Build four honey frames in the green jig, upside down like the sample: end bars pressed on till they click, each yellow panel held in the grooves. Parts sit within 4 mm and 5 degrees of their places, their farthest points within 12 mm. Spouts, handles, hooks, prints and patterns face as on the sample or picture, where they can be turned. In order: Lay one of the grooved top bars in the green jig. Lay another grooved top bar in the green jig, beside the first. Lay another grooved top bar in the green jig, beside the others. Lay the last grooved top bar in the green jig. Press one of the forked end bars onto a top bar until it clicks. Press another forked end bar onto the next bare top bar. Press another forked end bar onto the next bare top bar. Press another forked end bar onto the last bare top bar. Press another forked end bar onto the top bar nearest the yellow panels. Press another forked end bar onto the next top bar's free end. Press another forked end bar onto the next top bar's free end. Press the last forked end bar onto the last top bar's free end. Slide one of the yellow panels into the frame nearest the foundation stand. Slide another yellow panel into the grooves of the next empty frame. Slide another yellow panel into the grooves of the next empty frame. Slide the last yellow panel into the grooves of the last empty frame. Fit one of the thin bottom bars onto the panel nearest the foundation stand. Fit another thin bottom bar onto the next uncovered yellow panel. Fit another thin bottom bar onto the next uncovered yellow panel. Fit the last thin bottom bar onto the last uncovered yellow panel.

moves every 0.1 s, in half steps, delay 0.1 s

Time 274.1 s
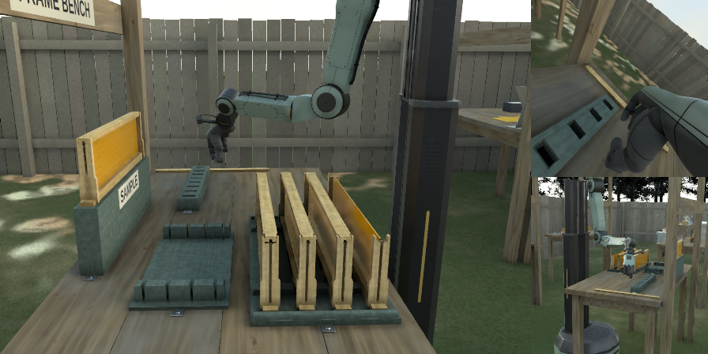C515 R455594661499600502470498595023t522527629i523586631m508552590r487548580e548532595

R488530589502518501500
R488530589502518501500
R489528587502518501500
R489526581502516501500
R490522570502514501500
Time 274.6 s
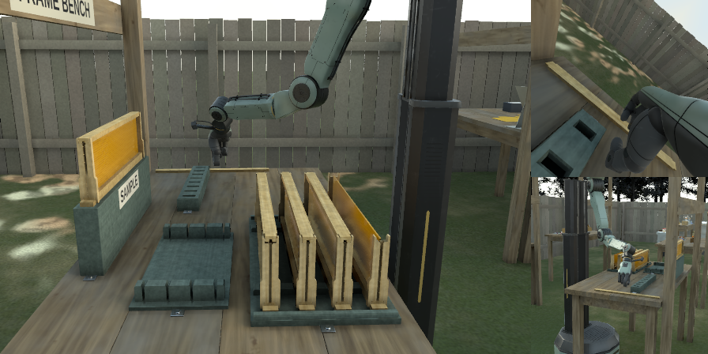C515 R452602685500600502487498599023t522527629i523586631m508552590r487548580e533526608

R491516549503510499500
R494508528502506501500
R497502512502502501500
hold
hold
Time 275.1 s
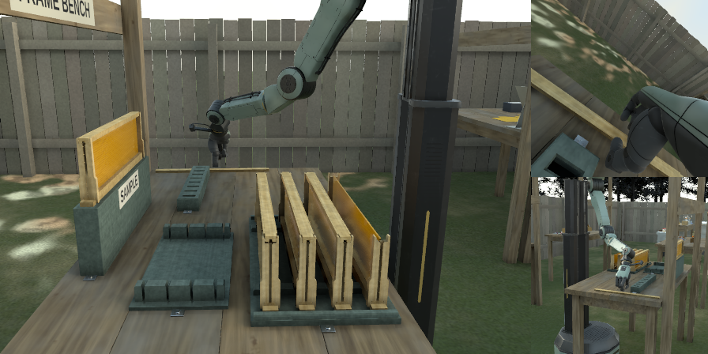C515 R451605695500600503493497600023t522527629i523586631m508552590r487548580e524520617

hold
hold
R499508502t500504500i500496500
R500518500t500505500i500495500
R500526500i500495500
R497530501i500495500
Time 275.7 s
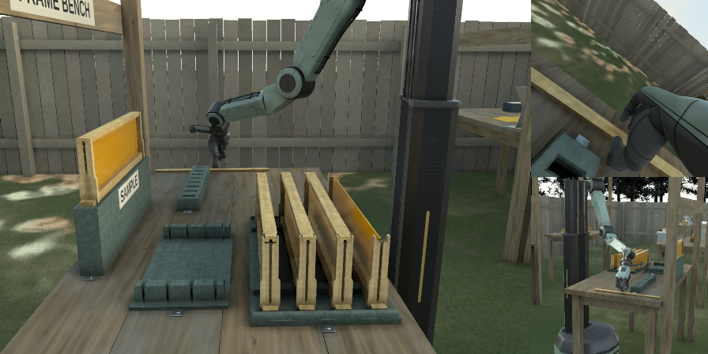C515 R451608695500600503493497600017t522531629i523582631m508552590r487548580e523519618

R497524501t500501500i501495500
R500514500t500502500i501495500
Rt500503500i501495500
Rt500504500i500495500
R501504498t500502500i499500500
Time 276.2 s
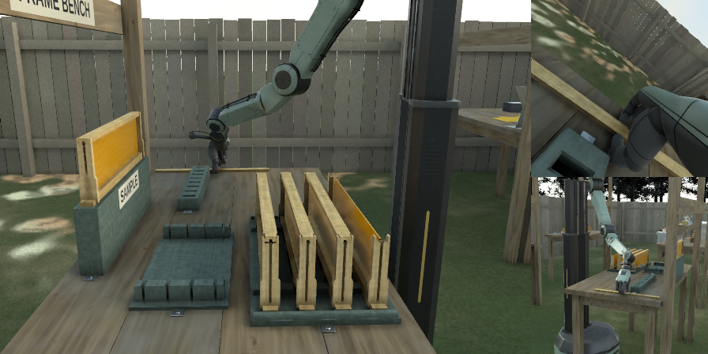C515 R451612695500600503493497600011t522534629i524575631m508552590r487548580e520518619

Rt500502498i500497498m500500499r500500499
Rt501506497i501493496m500500496r500500497
Rt501509497i502490496r500500496
Rm500500496r500500496
Rt501509497i502489496m500500496r500500496
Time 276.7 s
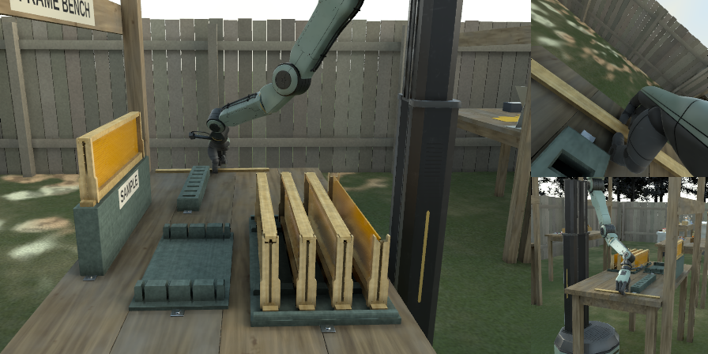C515 R451612695500600503493497600009t522536628i524574630m508552586r487548576e520518619

R500500500m500500496r500500497
R500490500m500500496r500501497
R500476500m500500496r500501497
R500450500
R502426496m500500497r500501497
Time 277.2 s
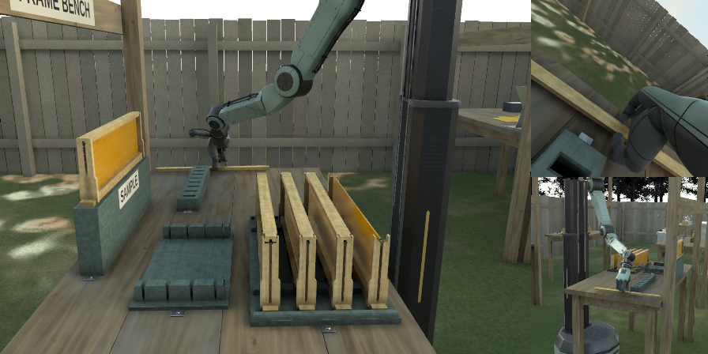C515 R451609695500600503493497600008t522536629i524574631m508552579r487549571e522519618

R502416492
R501412489500498500500m500501498r500501498
R503412484500496500500
R504412478501494498500m500501499r500502499
R505414469501494498500
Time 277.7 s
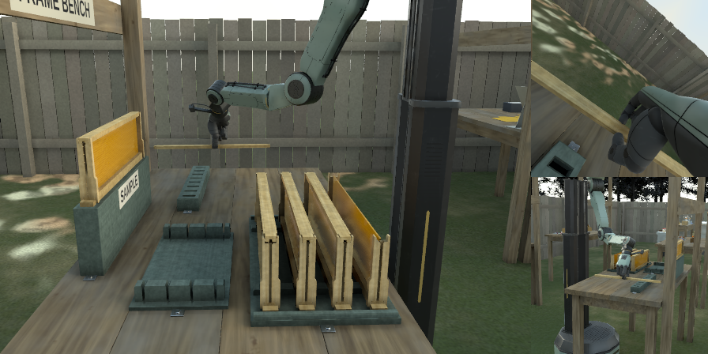C515 R451585692499600504491496600009t522536629i524574631m508553576r487550568e530524612

R509416462498492499500
R509424451498490499500
R509430442498490499500
R512440435499488497500
R513448429499486497500
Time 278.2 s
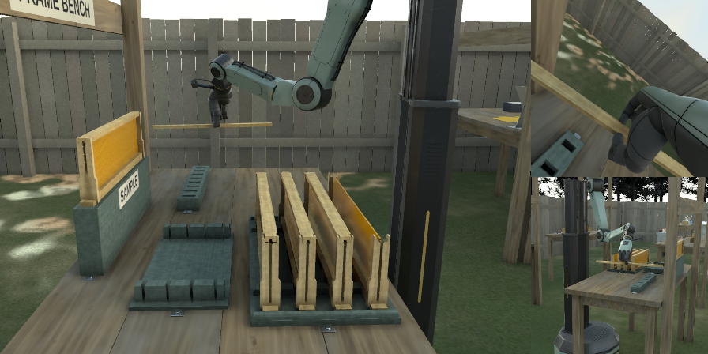C515 R454562677499600504481496598009t522536629i524574631m508554576r487552567e537528604

R516458422498484499500
R516468417498484499500
R515478414498484499500
R516486413498482499500
R518492409498482499500
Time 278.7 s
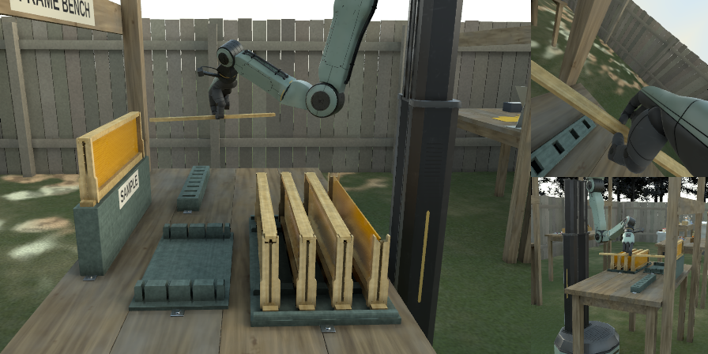C515 R458554654499600504466496594009t522536629i524574631m508554576r487552567e547532595

R518496407498482499500
R518500409498482499500
R516502408498482499500
R517502406498482499500
R518502407498482499500
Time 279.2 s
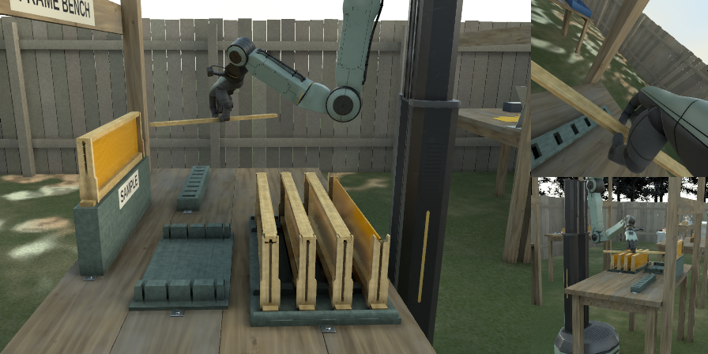C515 R463553631498600504452496588009t522536629i524574631m508554576r487552567e557533590

R518502409498480499500
R518500409498480499500
R520500408498482499500
R522504409498482499500
R526504411497482501500
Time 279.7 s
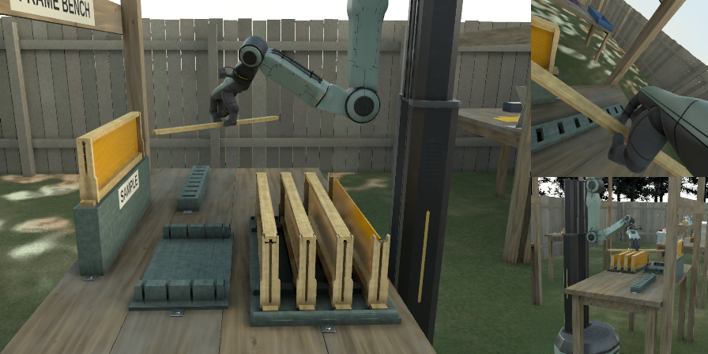C515 R468553606498600504437496578009t522536629i524574631m508554576r487552567e569534588

R529506412497482501500
R533508414498480499500
R537508416498480499500
R541508415496482498500
R542510418496482498500
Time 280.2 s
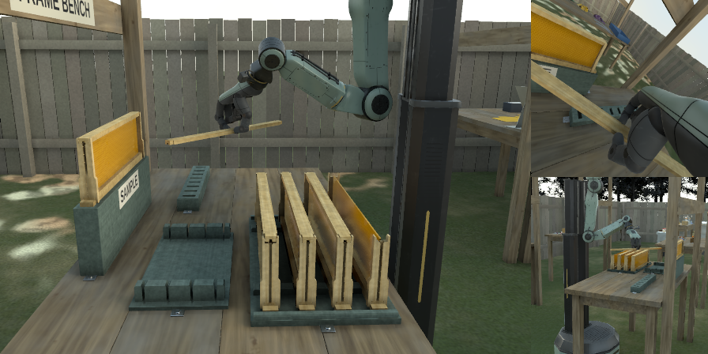C515 R478555579497600503424496564009t522536629i524574631m508554576r487552567e579533594

R546510420498482499500
R549512421498482499500
R552514425498480499500
R556514427497480497500
R559514428497482497500
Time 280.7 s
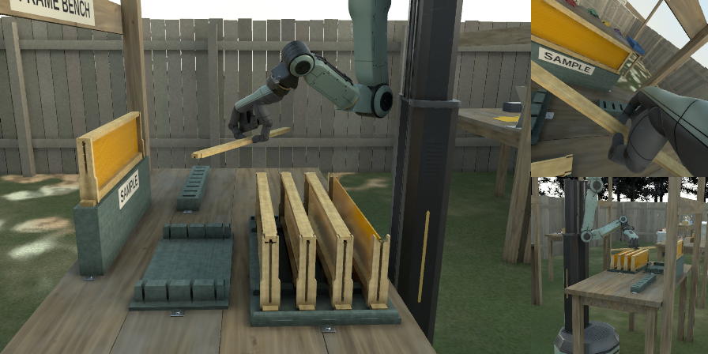C515 R491558560496600503414495551009t522536629i524574631m508554576r487552567e581532601

R559514428498482499500
R559516428498482499500
R559516428499482497500
R559516428499482497500
R562516427498482499500
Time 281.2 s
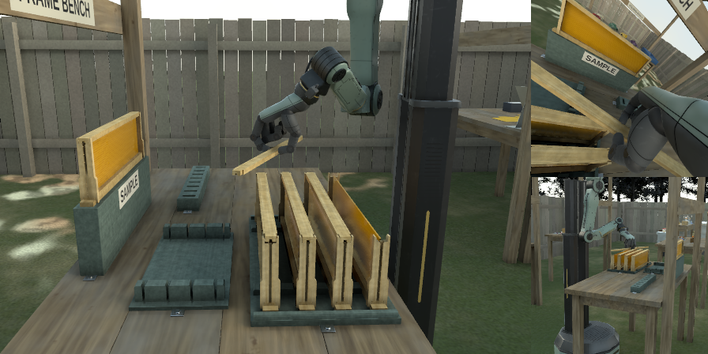C515 R507562541496600502407495536009t522536629i524574631m508554576r487552567e575532607

R562516427496482498500
R561516429497482497500
R559516428499482497500
R559514428499482497500
R559514428499480497500
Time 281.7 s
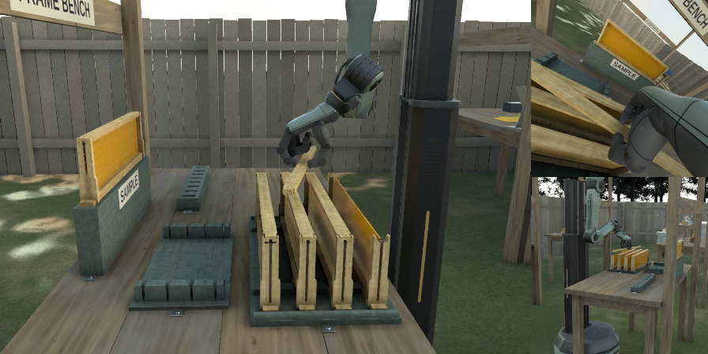C515 R524566521496600501402496520009t522536629i524574631m508554576r487552567e568533602

R562516427499480497500
R562516427498482499500
R559514428498482499500
R554512435499484497500
R548512443499486497500
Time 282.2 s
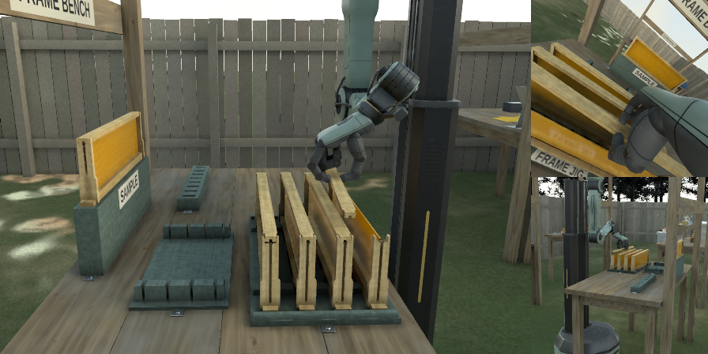C515 R541570502496600500400496503009t522536629i524574631m508554576r487552567e566534590

R534508459498490499500
R520504476498494499500
R509502491
R503500497
hold
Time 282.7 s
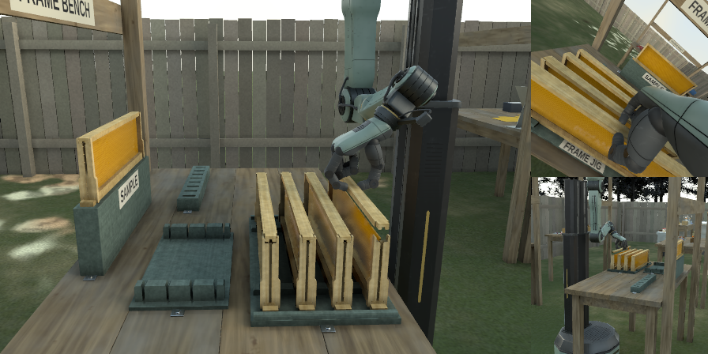C515 R547571494496600500400496496009t522536629i524574631m508554576r487552567e567534583

hold
R500506500
R500510500
R498514499
R498516499
R500514500
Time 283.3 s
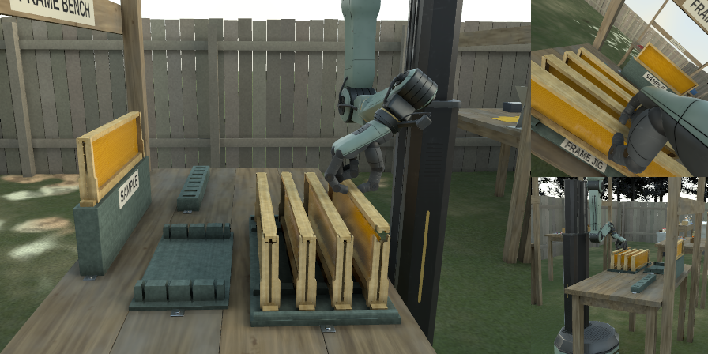C515 R547574493497600499400497496009t522536629i524574631m508554576r487552567e567534583

R500510500499500502500
R500506500
hold
hold
R499506502t501516493i503483491m500500501r500499501
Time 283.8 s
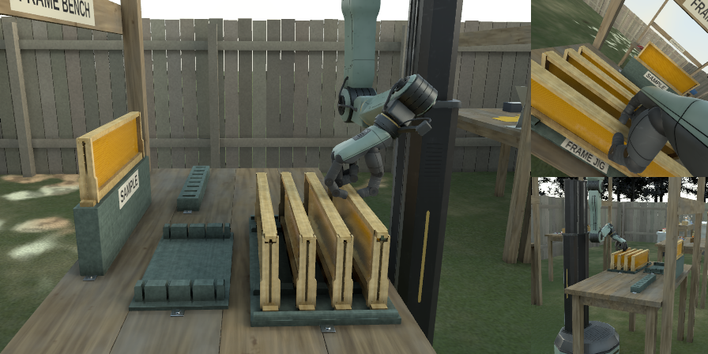C515 R547576493496600499400496496009t522536629i524574631m508554576r487552567e566534583

R499512502t503525487i505475484
R499516502t503526486i506474483
R499520502t503528485i506473482m500500499
R499520502r500501499
R499520502
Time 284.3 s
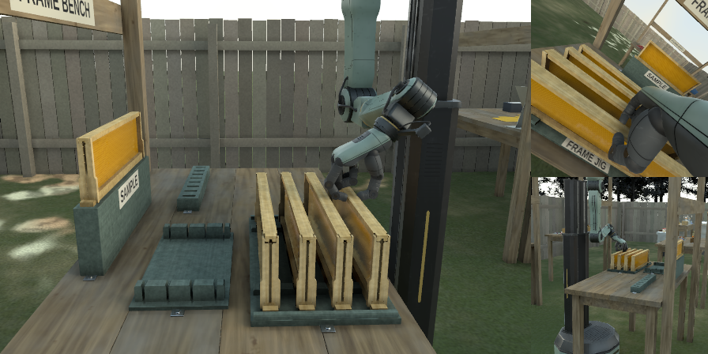C515 R547577493496600499400496496009t522536628i524574631m508554576r487551568e566534584

hold
hold
hold
R499512502t502515494i503485493
R499506502t501500500i500499500
R499504502t500499500i499500500
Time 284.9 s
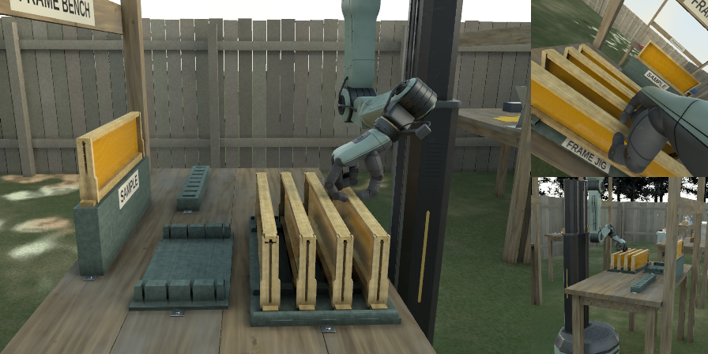C515 R547577493496600499400496496009t522536628i524574631m508554576r487552567e566534584

Ri499501500
Rt499499500i500501500
Rt499498500
Rt500495500i500503499
Ri500504499
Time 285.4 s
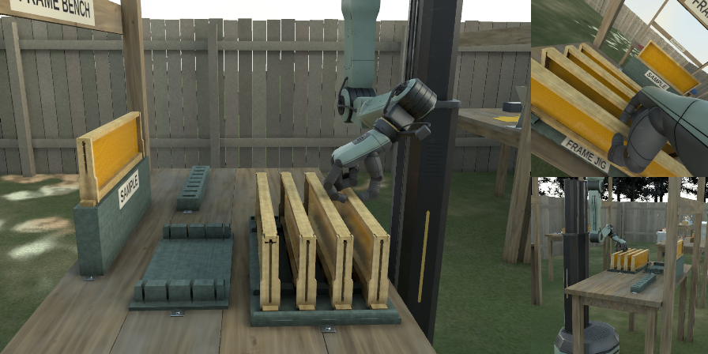C515 R547578494496600499400496496012t522533628i524576631m508554576r487552567e566534584

Rt500499500i500503500m500500502r500499502
R500492500t500498500i499505500m500499507r500498506
R500480500t500494500i499508500r500499506
R500462500t499491503i498510500m500500507r500499507
R501448498t496490508i498510505m500500507r500499506
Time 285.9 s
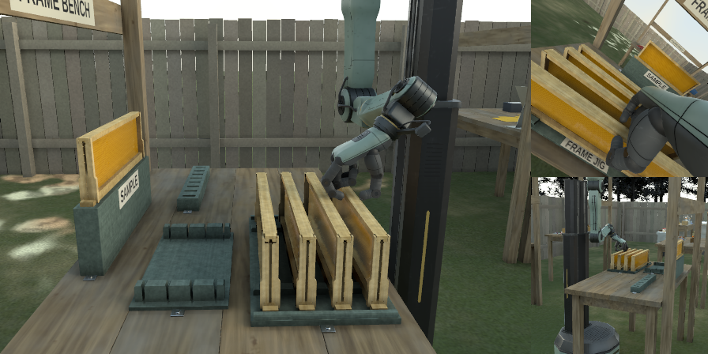C515 R547576494496600499400496496021t522528628i523583630m508553582r487550572e566534584

R501442498t497491512i497509510r500498505
R500446500t497495508m500500504r500499503
R500460500t499498502
R500476500
R500488500t501500499
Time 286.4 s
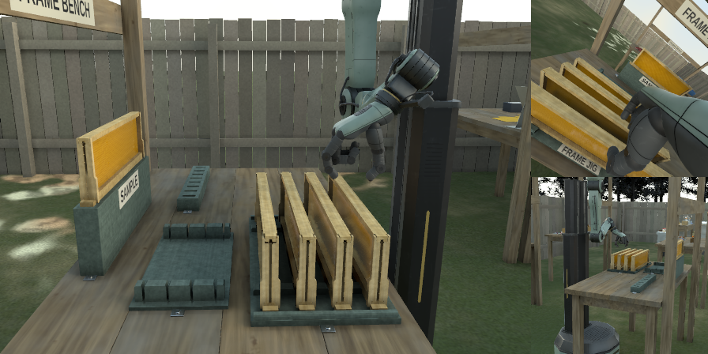C515 R547562493496600499400496496039t518516640i520596640m508553589r487548579e567533580

hold
hold
hold
Rt506502501i500504501m500500501
Rt534518502i501518501m499499518r500499508
Rt558542491i504544497m497535554r498510540
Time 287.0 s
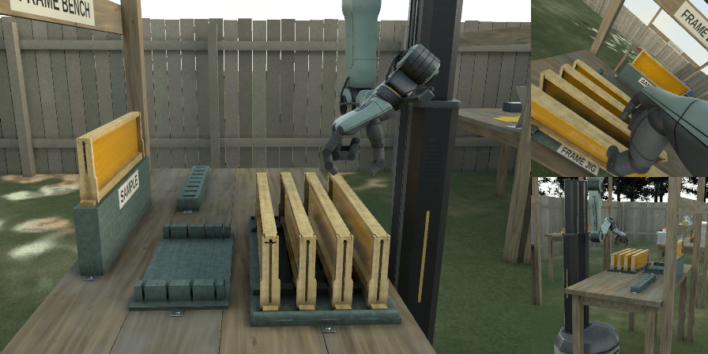C515 R547560493496600499400496496039t521517639i519597641m508553590r487549579e567533580

Rt559564473i510560483m497598550r494559563
Rt530574457i513551476m499620512r492611535
Rt490568458i510527481m501586481r493610492
Rt481541474i505511489m501534480r497564472
Rt487515492i500500501m500506494r499521483
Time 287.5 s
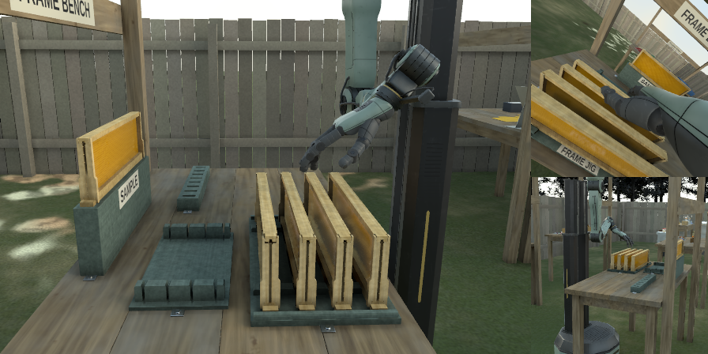C515 R547560493496600499400496496044t589606598i533668620m505670635r478652634e567533580

Rt496493507i493474522m499475515r500495504
Rt492475515i489434536m499419518r502446526
Rt477460514i491404526m501387479r507394506
Rt459453502i498418507m503412446r508396458
Rt455451497i501458497m502462448r506439440
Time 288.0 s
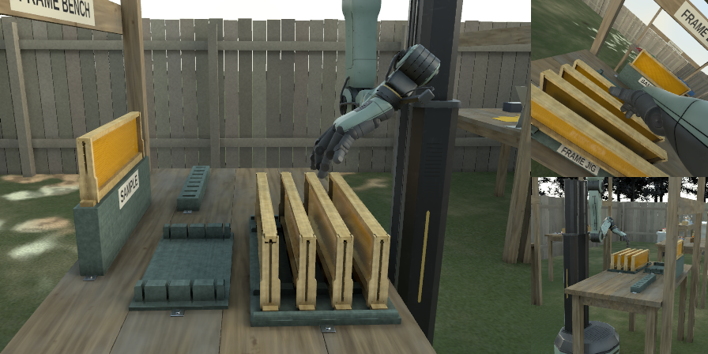C515 R547561493496600499400496496000t576604601i522605653m506590643r481609644e567533580

Rt457452496i500488498m501493476
Rt462453490i499496499m501499493
Rt464454488i499495499m500500497r500500494
R495500496t463452488i499495499
R485502489t466454489i498495499r500500497
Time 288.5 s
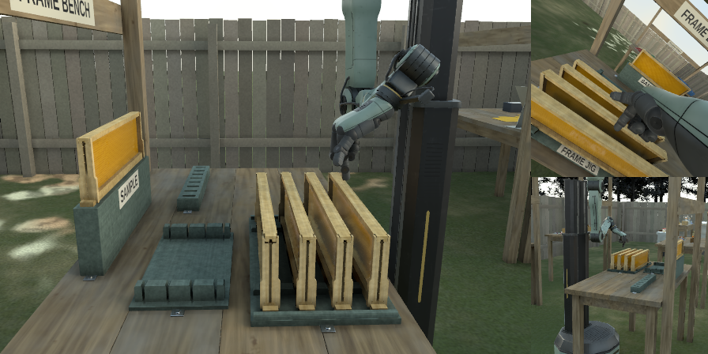C515 R547561493496600499400496496000t568601609i521570652m508553590r487548583e567533580

R470504473501500498500t465452487i497495499
R452506456t467454488
R434508441t467454489i496495498
R425510433498500499500t483447480
R422510429499500497500t488463492i496497499
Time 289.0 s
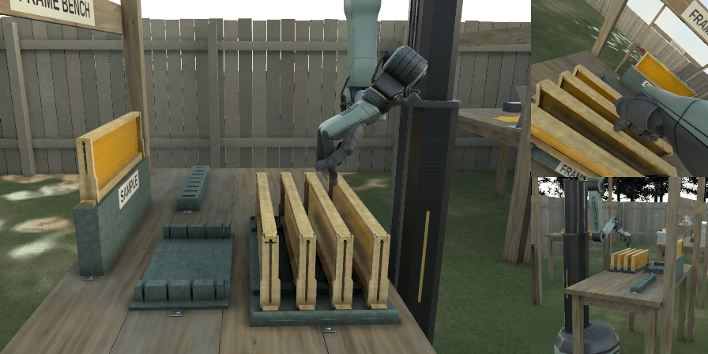C515 R537562484497600500400497496000t546590603i522565651m508553589r487548580e566532571

R418508429t495488498i495501499
R418508429t497496498i495498499
R419510428498500499500t499497499i497497499
R424508430t498498499i498496499
R430506437t498499500i498497499
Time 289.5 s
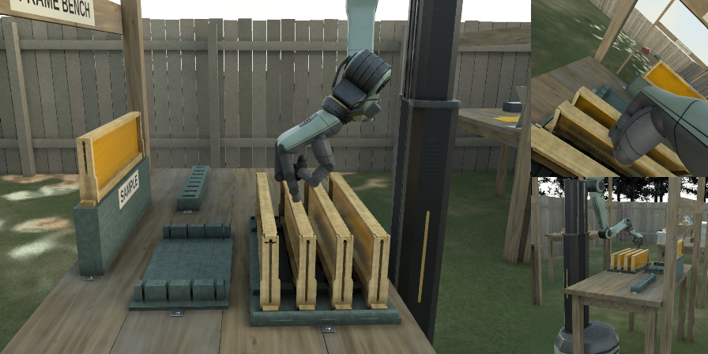C515 R514565464500600500400500496000t535553596i522561650m508553589r487548580e559527552

R446506451t498500500
R466504469t497500500i499499500
R483500484
R494498495498500499500t497501499
R498500499500500500500
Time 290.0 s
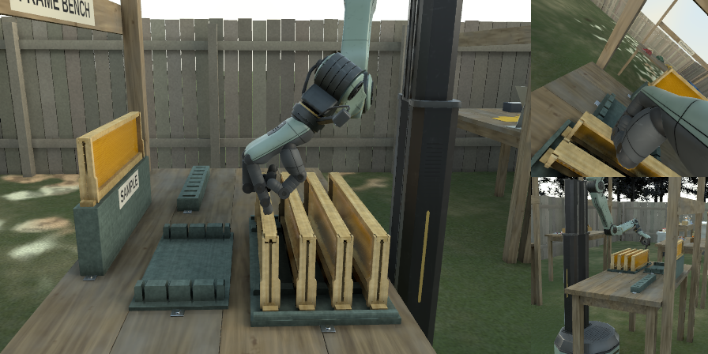C515 R501566453500600500400500496000t531552597i523558649m508553589r487548580e553521541

Rt498501499
Rt500500499
Rt500500499
R502500501
R504498502
hold
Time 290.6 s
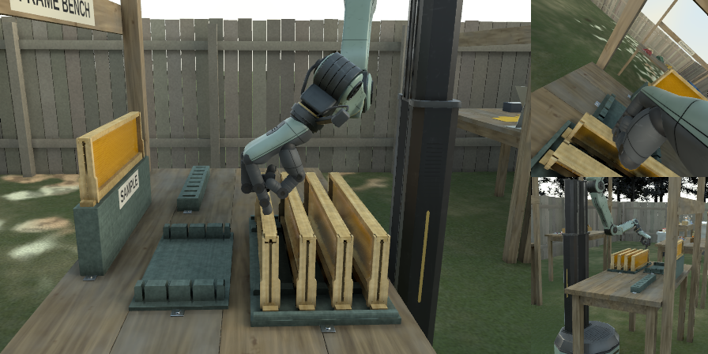C515 R501566453500600500400500496000t529552597i523557649m508553589r487548580e553521541

hold
hold
R498508499
R498514499
R498516499498500499500
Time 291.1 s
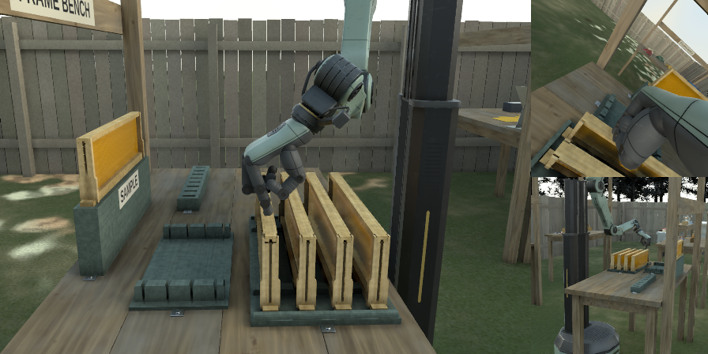C515 R501567453500600500400500496000t529552597i523557649m508553589r487548580e553521541

R500518500
R500518500
R502518501
R502522501
R502528501
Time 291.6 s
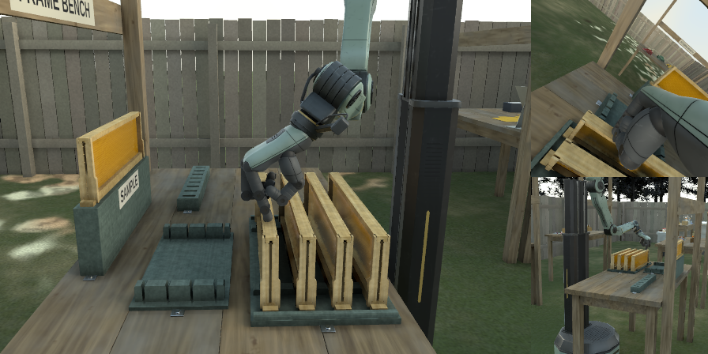C515 R501570452500600499400499496000t529552597i523556648m508553589r487548580e553521541

Rt500501499i498503501
hold
R504528500i498505501
hold
Ri498506502
hold
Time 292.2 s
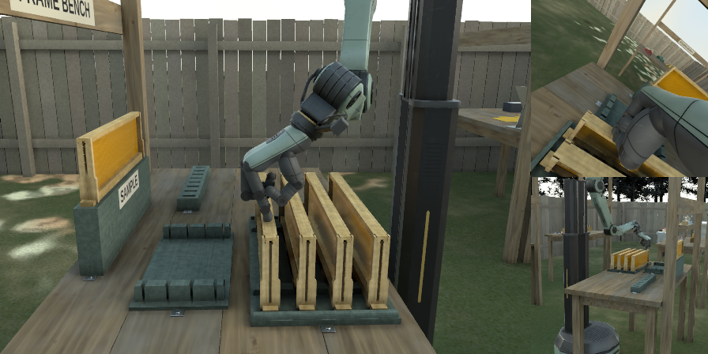C515 R501570452499600498400499497000t529552597i524555648m508553589r487548580e553522541

hold
R502518501i498506502
R504508500i498507502
R502500501
R502492501
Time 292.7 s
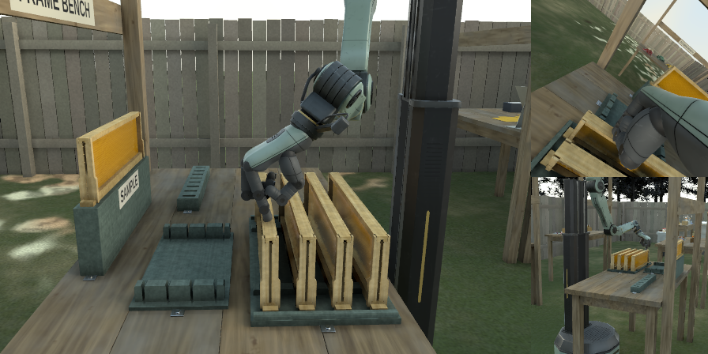C515 R501570452500600499400500496000t529553597i523558649m508553589r487548580e554522541

R499490502
R500494500t499500500i499500500
Ri500498499
hold
R500498500t499500500
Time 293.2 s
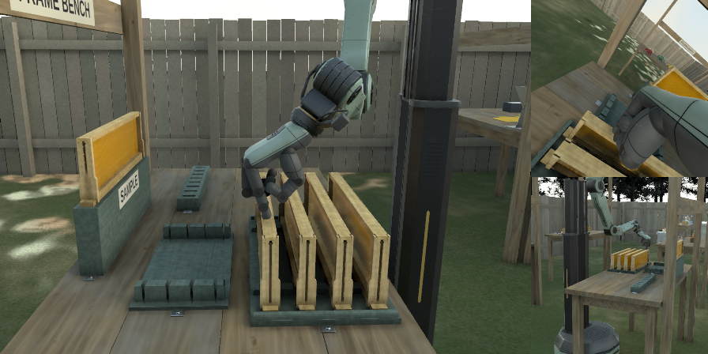C515 R501568452500600499400500496000t528553596i523558649m508553589r487548580e553521541

R500492500i500498500
R499480502i500499500
R500462500
R500448500
R500444500
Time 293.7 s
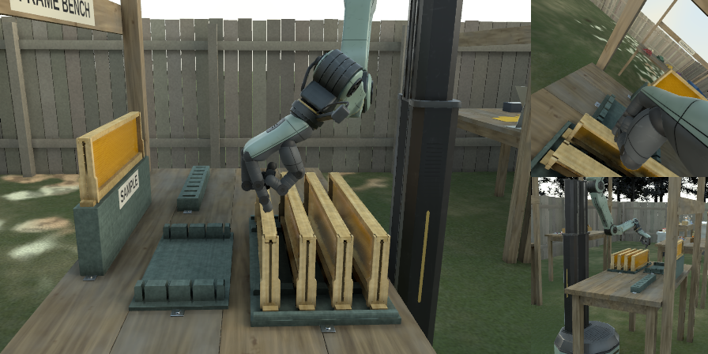C515 R501564452500600499400500496000t527553596i523557649m508553589r487548580e553521540

R500446500
R500458500
R500474500
hold
R500498500
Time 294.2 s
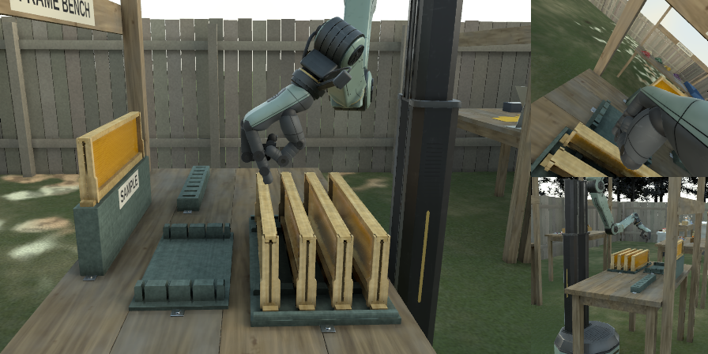C515 R501551452500600499400500496000t527553596i523557649m508553589r487548580e553520538

hold
hold
Rt500501502i500504501m500500501
Rt499498520i498520505m500501514r500499506
Rt496479545i500544505m499511537r499501528
Rt493445547i502553500m497545553r497533558
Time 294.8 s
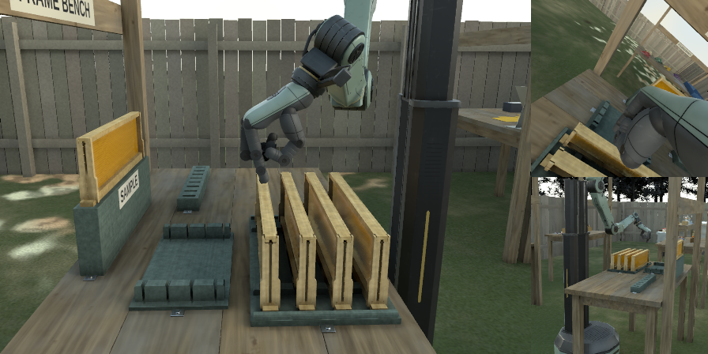C515 R501551452500600499400500496000t527553610i522571653m508552599r487547585e553520538

Rt494442528i505545495m498562543r497566556
Rt497460506m499551519r499565532
Rt499482498m500528502r500543506
Rt499492498i501508498m500515499r500521498
Ri501506498r500510498
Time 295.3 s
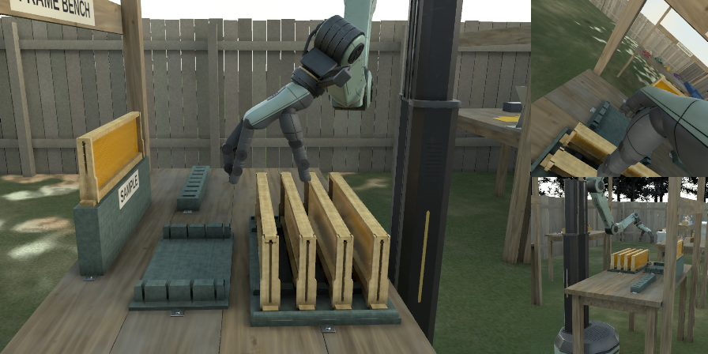C515 R501551452500600499400500496111t520489648i526620651m505619649r484620647e553520538

hold
hold
hold
hold
hold
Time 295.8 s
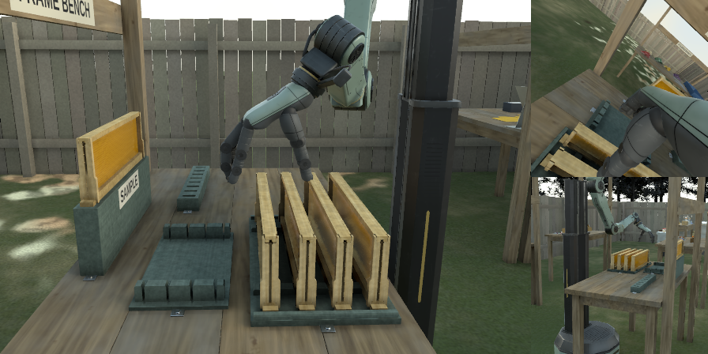C515 R501551452500600499400500496115t519487647i527621650m505626649r484626645e553520538

hold
hold
hold
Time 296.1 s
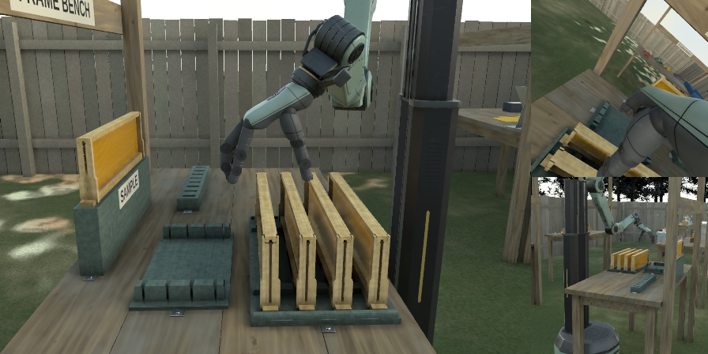C515 R501551452500600499400500496115t519487647i527621650m505626649r484626645e553520538

hold
hold
hold
hold
hold
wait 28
done
